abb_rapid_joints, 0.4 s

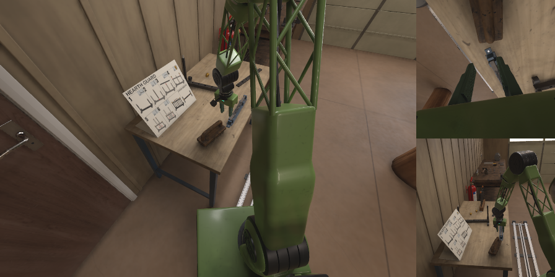R joints -7 30 128 -20 21 -112, 670 49 879, 5 -12 -99, 67 74 -5, 44. Torso joints 573. Base. Camera 15 190 1487, 62 -4 -78, -6 -100 0
MoveAbsJ [-7.4,30.0,127.8,-20.4,21.2,-111.7], vmax, fine, tool0;
g_MoveTo 43.5;
Set_torso [572.7];
Set_base [0.0,0.0,0.0];

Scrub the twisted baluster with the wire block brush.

MoveAbsJ [-16.3,29.4,131.8,-22.8,20.7,-96.1], vmax, fine, tool0;
Set_base [0.1,0.1,0.0];
